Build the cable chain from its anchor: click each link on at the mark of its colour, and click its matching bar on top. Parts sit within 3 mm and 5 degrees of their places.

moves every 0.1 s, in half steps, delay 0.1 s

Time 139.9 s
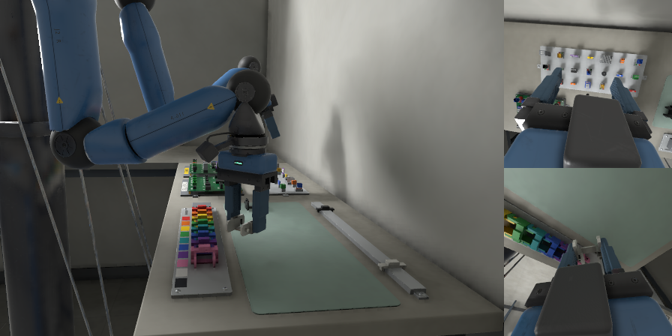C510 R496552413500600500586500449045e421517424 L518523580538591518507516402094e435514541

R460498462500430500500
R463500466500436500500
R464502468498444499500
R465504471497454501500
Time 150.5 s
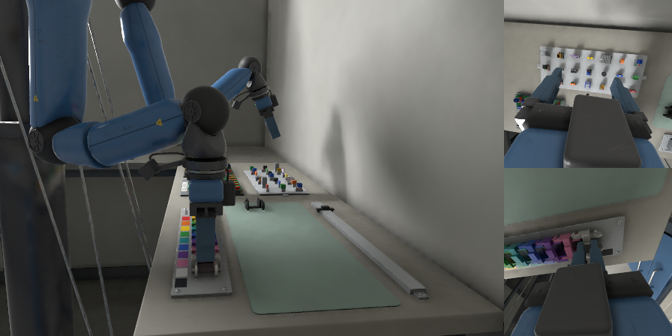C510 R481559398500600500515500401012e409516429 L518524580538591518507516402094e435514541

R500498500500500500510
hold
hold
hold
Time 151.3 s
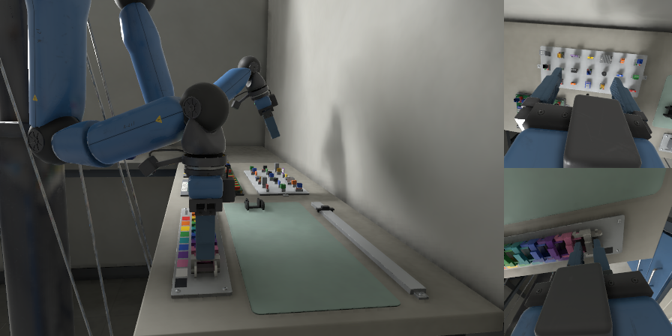C510 R481558398500600500515500401029e409516429 L518523580538591518507516402094e435514541

R515480573500526500500
R520488601500540500500
R522494616503552499500
R524500621503558499500
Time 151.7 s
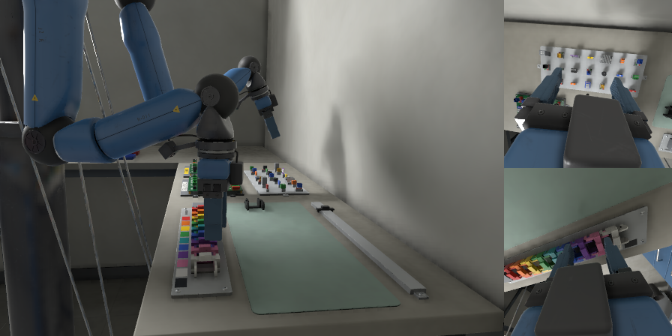C510 R485554415500600499492499400059e408516426 L518524580538591518507516402094e435514541

R525502624502562501500
R525500624502562501500
R527500624503562499500
R526500626503562499500
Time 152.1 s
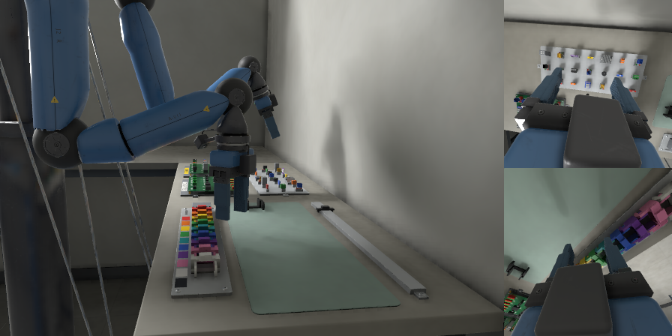C510 R491554446500600499443499418059e418517423 L518523580538591518507517402094e435514541

R524500625503560499500
R525500624503560499500
R525500624503562499500
R523500618502558501500
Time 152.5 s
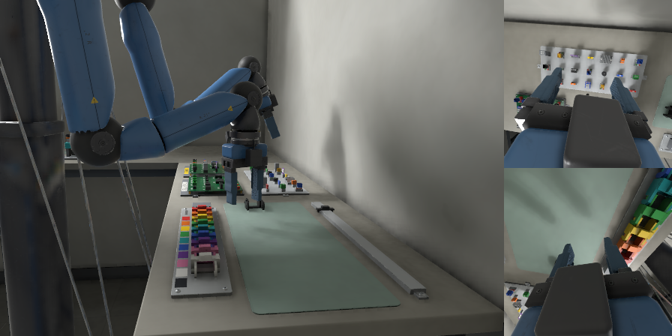C510 R496554473500600499412500452059e431516431 L518523580538591518508517402094e435514541

R522500607502552501500
R519506588503538499500
R515516568503522499500
R509520544502510501500
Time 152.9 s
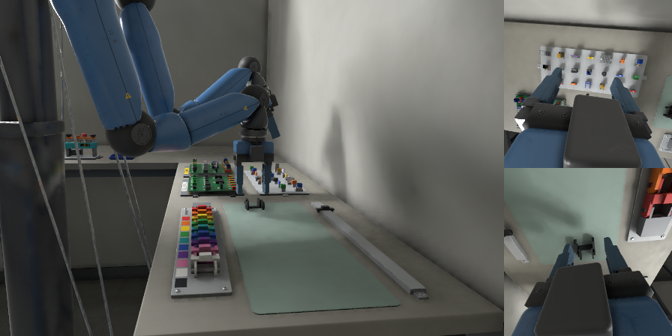C510 R500555491500600499402500478059e439513440 L518524580538591518507516402094e435514541

R504518520
R502514505
R500506500501500498500
R500500500
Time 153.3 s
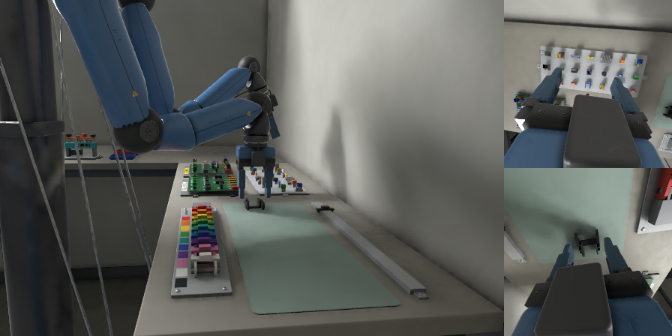C510 R501559495500600500402500481059e442512443 L518524580538591518507516402094e435514541

hold
hold
R500510500
R501526498
R500530496
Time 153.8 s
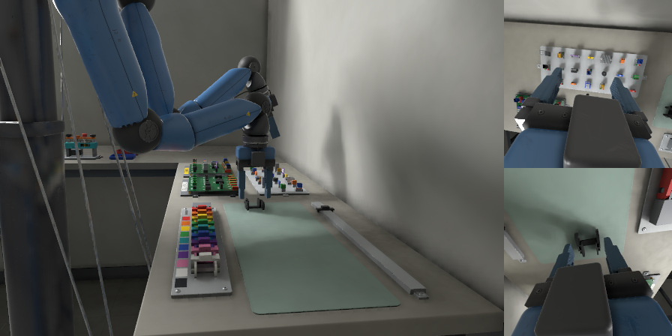C510 R501560496500600500402500481059e442512443 L518524580538591518507516402094e435514541

R499526497500500500460
R500518500500500500460
R500508500500500500460
hold
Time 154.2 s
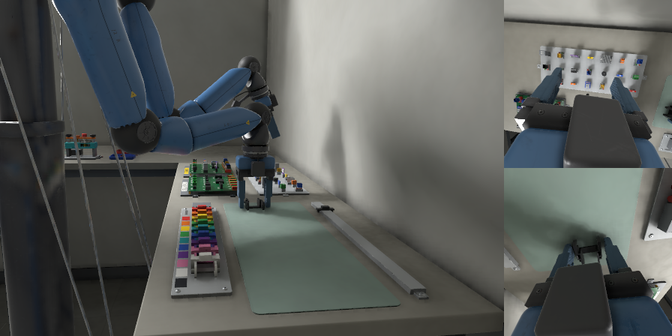C510 R501566495500600500402500481056e441512443 L518524580538591518507516402094e435514541

R500498500500500500460
R500498500500500500490
R500498500500500500490
R500490500500500500490
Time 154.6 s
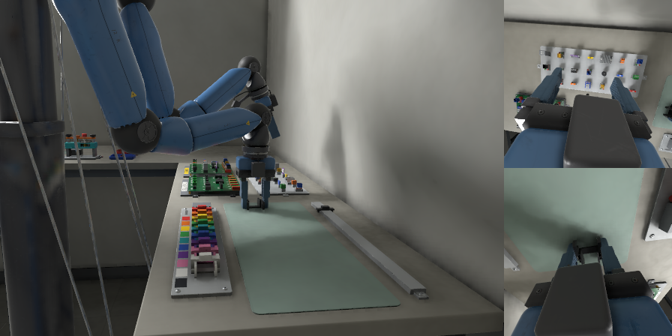C510 R501566495500600500402500481045e441512443 L518524580538591518507516402094e435514541

R500476500
R497456488500492500500
R493436468500478500500
R490444445500458500500
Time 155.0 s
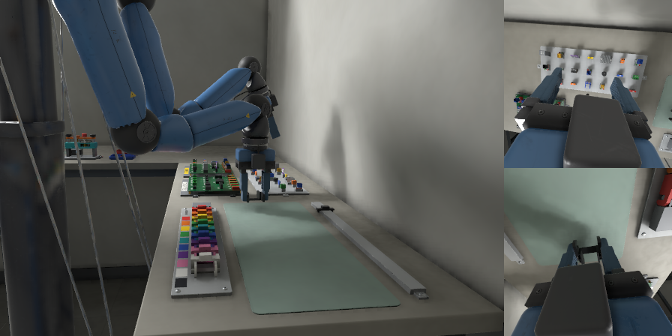C510 R501558493500600500403500476045e441512442 L518524580538591518507516402094e435514541

R487470428499438502500
R486490419497428501500
R486498419498424499500
R486500419500424500500
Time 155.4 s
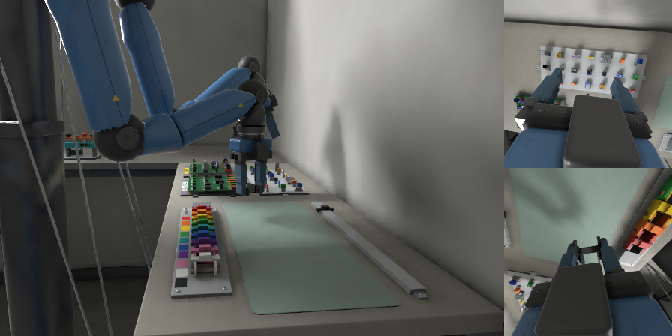C510 R498552477500600500425500434045e436515435 L518524580538591518507516402094e435514541

R486500421499426502500
R486500421497426501500
R484500420498424499500
R485500418498424499500
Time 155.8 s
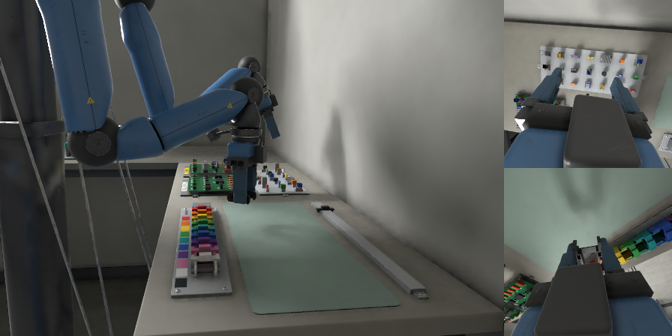C510 R495552460500600500473500404045e427516427 L518524580538591518507516402094e435514541

R486498419498424499500
R486498421498424499500
R486500421498426499500
R488500420498426499500
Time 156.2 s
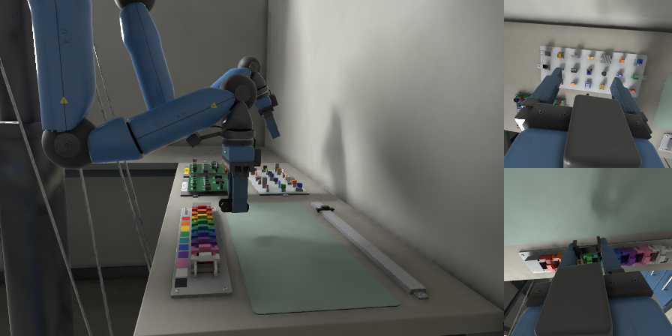C510 R491552442500600500530500405045e418517423 L518524580538591518507516402094e435514541

R488498420497424501500
R486498419497424501500
R486500421498424499500
R486500421498424499500
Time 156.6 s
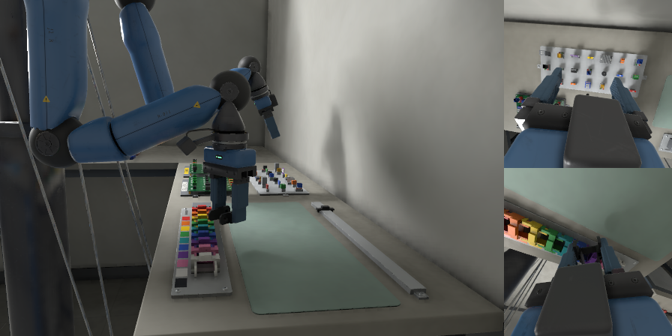C510 R488552424500600500577500436045e412516424 L518524580538591518507516402094e435514541

R486500419497426501500
R487498422497428501500
R489498427500432500500
R490500430500442500500
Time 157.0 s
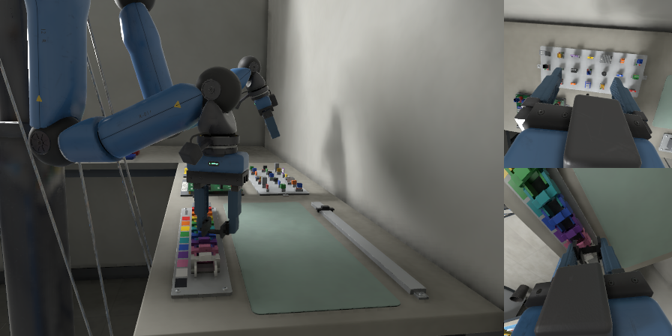C510 R485552407500600500599500487045e411516426 L518524580538591518507516402094e435514541

R489504427498456499500
R491510437497474501500
R492520455497490501500
R496522474
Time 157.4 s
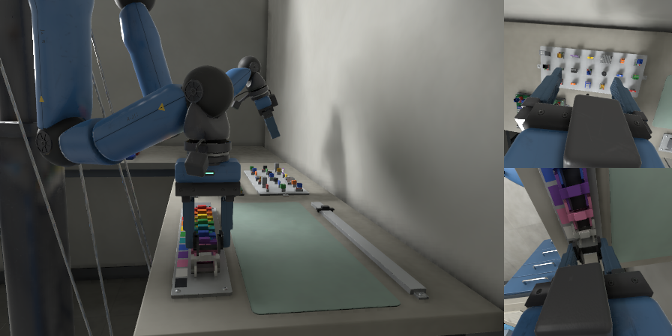C510 R482553393500600500599500514045e414516427 L518524580538591518507516402094e435514541

R499518488
R500510496
R500504500
hold
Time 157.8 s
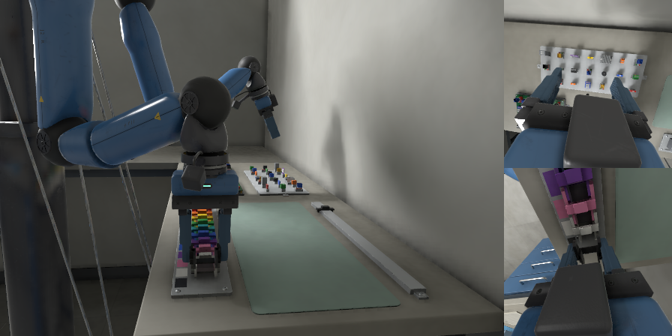C510 R482557390500600500599500515045e414516427 L518524580538591518507516402094e435514541

hold
R500500500
R502508501
R501518503
R499524502
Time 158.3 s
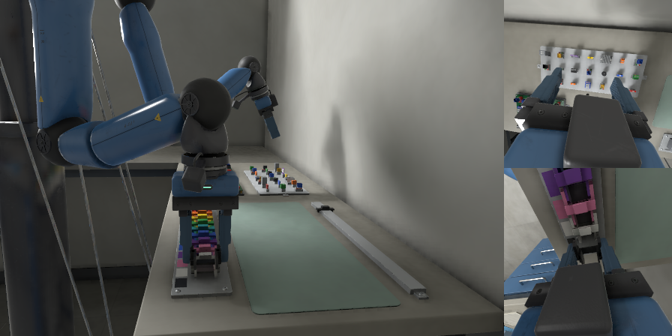C510 R482558390500600500599500515045e413516428 L518524580538591518507516402094e435514541

R500524500
R500522500
R500522500
R500524500
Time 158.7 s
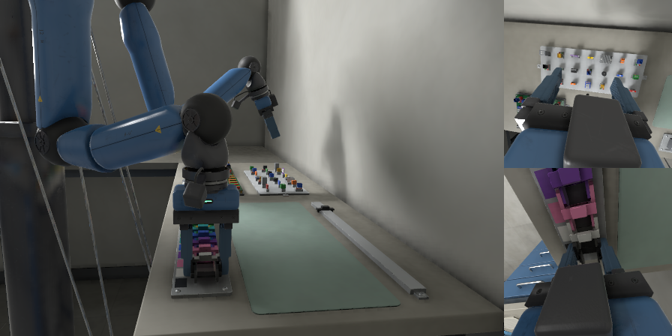C510 R482563391500600500599500515045e413516428 L518524580538591518507516402094e435514541

R500524500
R500526500
hold
R500514500
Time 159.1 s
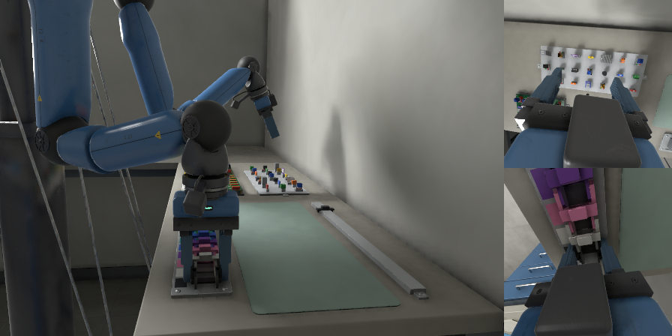C510 R482565391500600500599500515045e413516428 L517523581538591518507516402094e435514541

R500500500
R500496500500498500500
hold
hold
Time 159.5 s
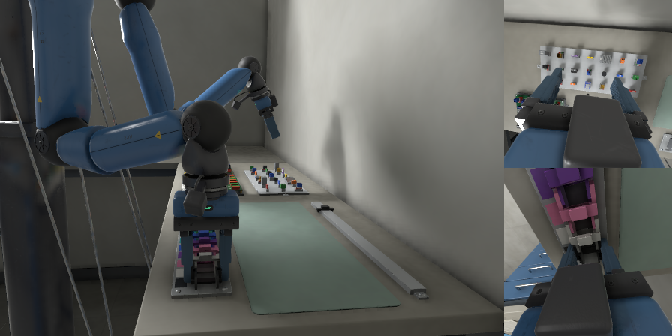C510 R482565391500600500599500515045e412516428 L518524580538591518507517402094e435514541

R498496499
hold
hold
R500498500500500500510
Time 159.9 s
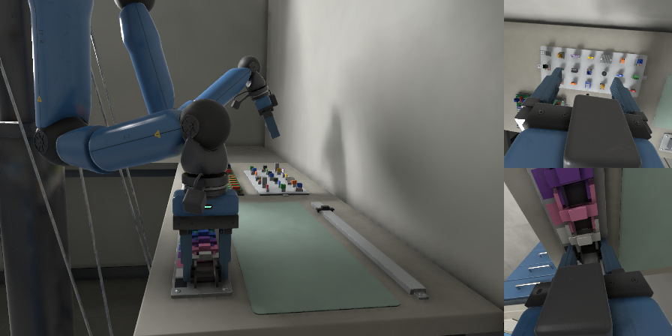C510 R482564391500600500599500515045e412516428 L518523580538591518507516402094e435514541

R500498500
hold
hold
R500498500
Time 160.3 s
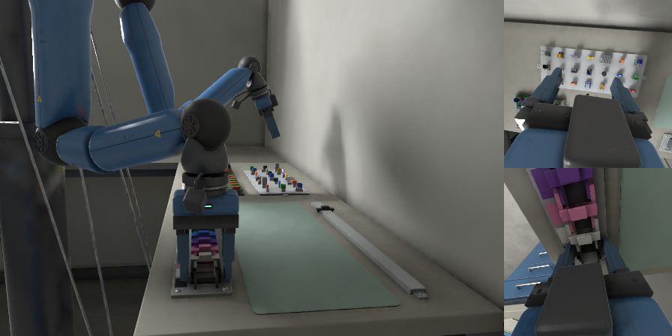C510 R482564391500600499599500515055e412516428 L518523580538591518507516402094e435514541

R500486500
R503470503500500500471
R514456522500504500500
R529452546502512501500
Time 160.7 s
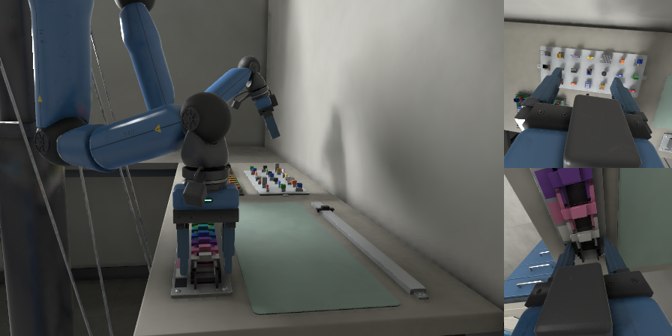C510 R482561391500600499599500515055e413516428 L518524580538591518507516402094e435514541

R547468574502526501500
R561488594501540498500
R565498602501548498500
R566500605503552499500
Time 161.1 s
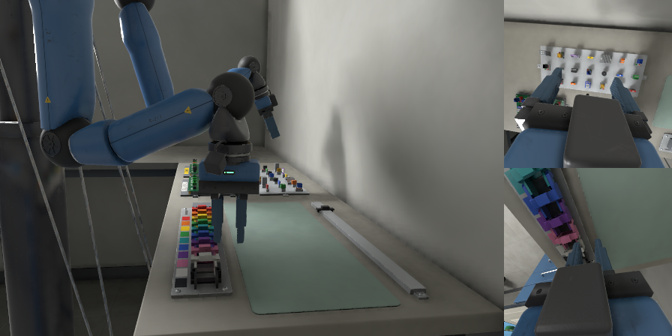C510 R492554406500600499600500496026e417517425 L518523580538591518508516402094e435514541

R565502602502552501500
R565502602502552501500
R567500603503552499500
R567500603501552498500
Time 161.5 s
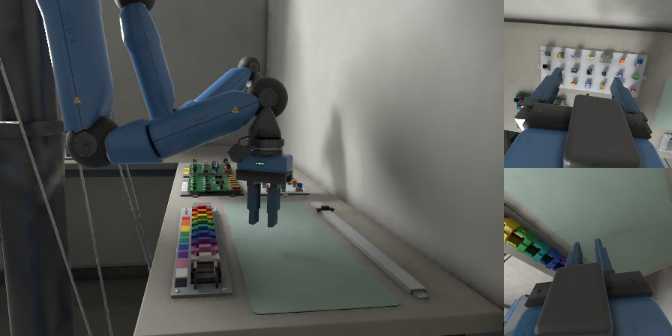C510 R507554429499600499591500458026e430516425 L518523580538591518507517402094e435514541

R566500605501552498500
R565500604503552499500
R565500602503552499500
R567500603503550499500
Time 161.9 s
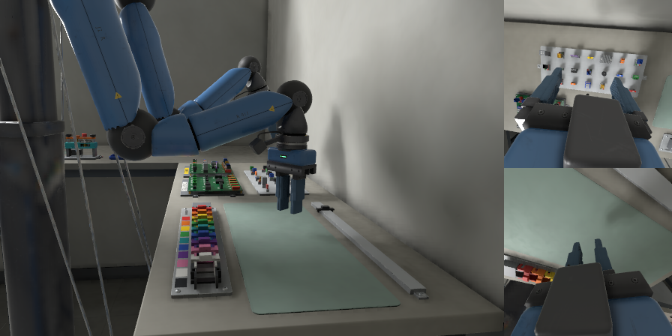C510 R521554451500600499567500426026e446513431 L518524580538591518507517402094e435514541

R567500603501550498500
R566500601501550498500
R560500591503544499500
R553502581503536499500
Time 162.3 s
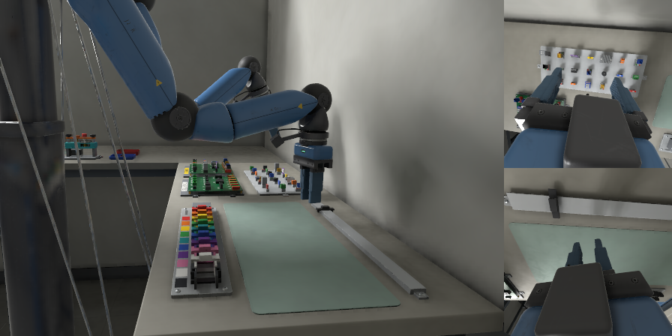C510 R538554476500600499531499405026e467501446 L518524580538591518507517402094e435514541

R542512563500524500500
R530522545500514500500
R518524524
R506518507
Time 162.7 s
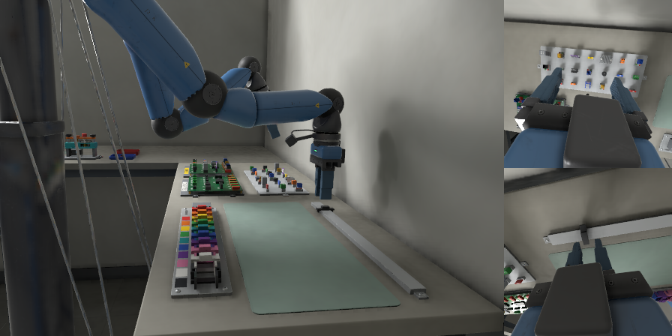C510 R545557488499600499515499401026e475493452 L518524580538591518507516402094e435514541

R500510500
hold
hold
hold
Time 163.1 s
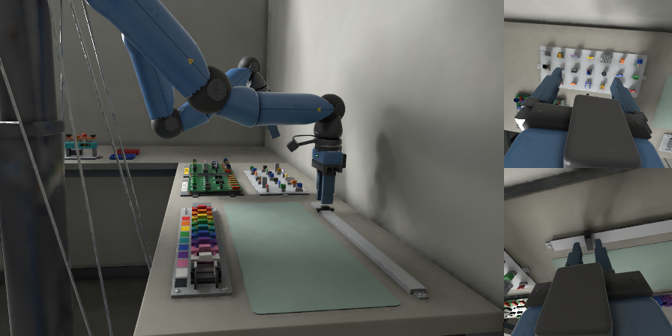C510 R546559489500600500515500401026e476492453 L518523580538591518507516402094e435514541

R503510499
R505520498
R503520497
R503516499501500498473
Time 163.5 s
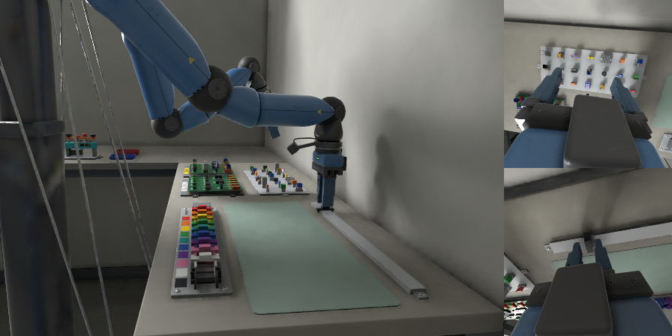C510 R547562489500600500515500401026e477491453 L518524580538591518507516402094e435514541

hold
hold
hold
hold
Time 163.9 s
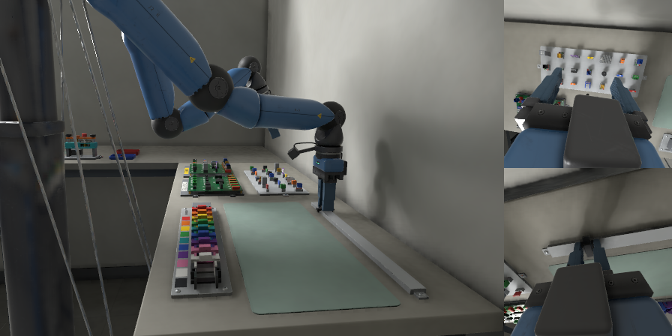C510 R547564489501600500515500401015e477491453 L518524580538591518507516402094e435514541

hold
R500498500
R500486500
R497472497
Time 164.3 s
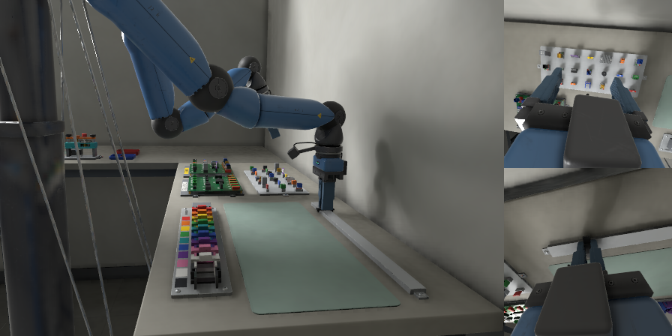C510 R547563489500600500515500401012e477491453 L518524580538591518507516402094e435514541

R489454482
R476444461
R456460432
R440484409
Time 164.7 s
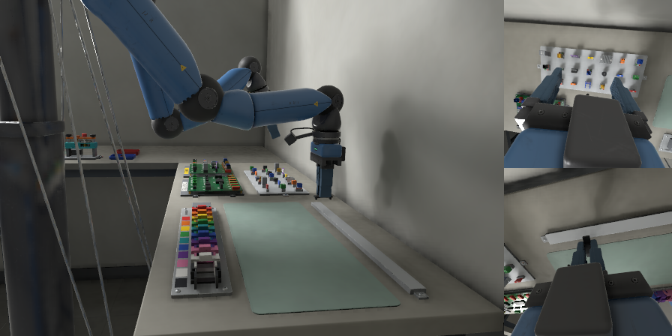C510 R542553481501600500515500401012e469499447 L518524581538591518507516402094e435514541

R436496398
R437498397499500502500
R436500398
R436502400
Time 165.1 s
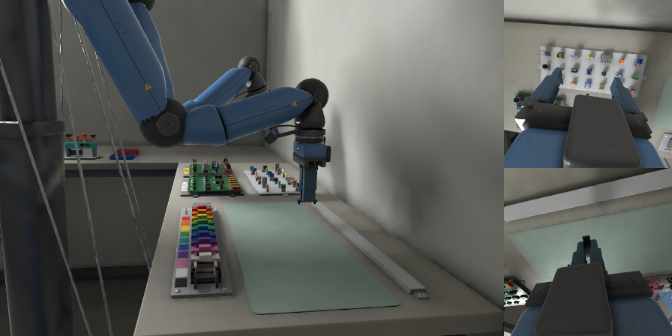C510 R529552461501600501515500401012e457508437 L518523580538591518507516402094e435514541

R436502398
R435500398
R435500398
R436500398
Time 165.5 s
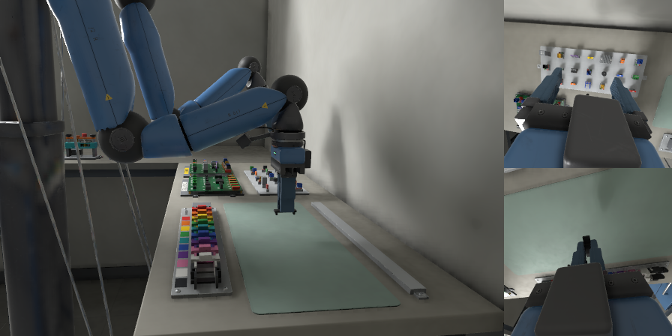C510 R515552440501600501515501401012e441514428 L518524580538591518507516402094e435514541

R437500397
R435502398
R436502398
R438500399
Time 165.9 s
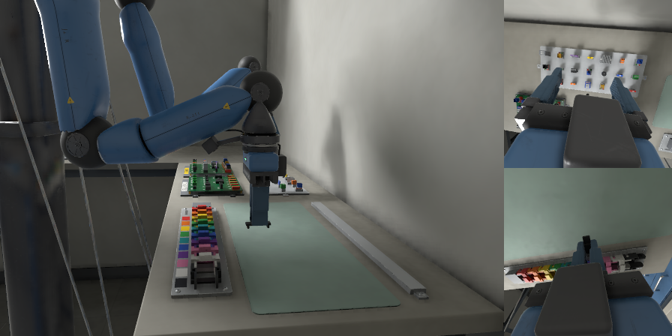C510 R501552417501600501515501401012e426516424 L518524580538591518507516402094e435514541

R442500405
R445500413
R453502426
R460506438
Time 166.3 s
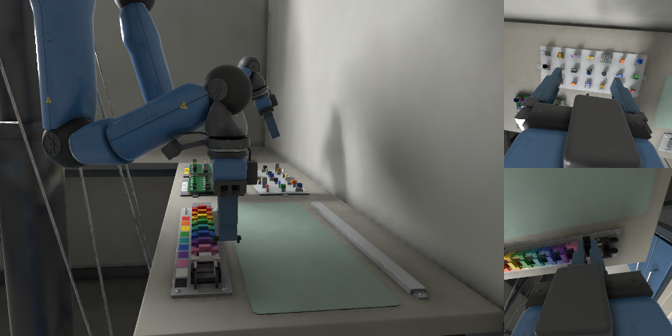C510 R487552396501600501515501401012e417517425 L518523580538591518507516402094e435514541

R472514454
R482522468
R489522482
R496514494
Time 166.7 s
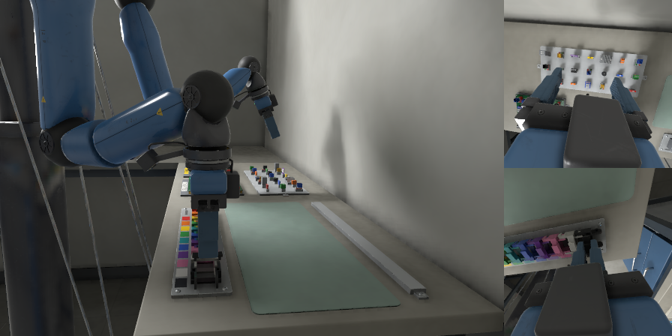C510 R483555389500600500515500401012e415516427 L518524580538591518507516402094e435514541

R498508499
R500502500
hold
hold
R500502500
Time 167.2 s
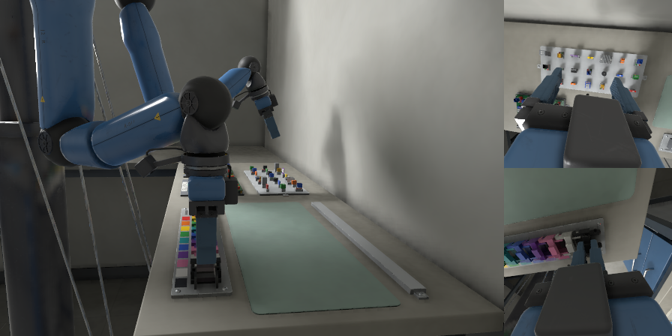C510 R483557389500600500515500401012e415516427 L518524580538591518507516402094e435514541

R500506500
R500510500
R500514500
R498518499
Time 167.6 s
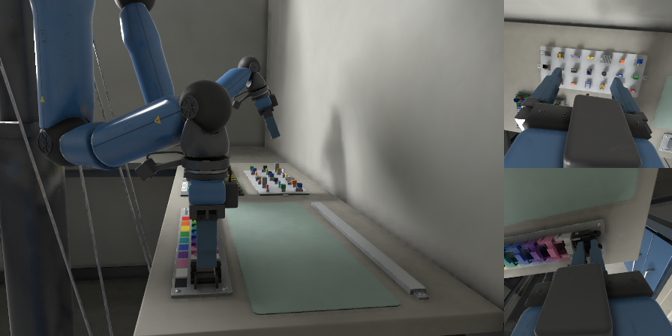C510 R483558389500600500515500401012e415516427 L518524580538591518507516402094e435514541

R498520499
R500520500
hold
R500508500
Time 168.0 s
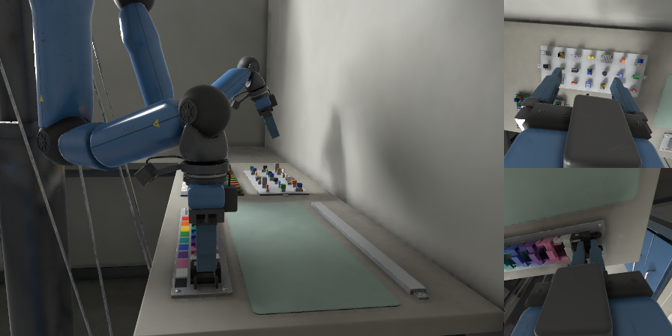C510 R483560389501600499515499401012e414516427 L517524581538591518507516402094e435514541

R498496499
R498494499
R500494500
hold
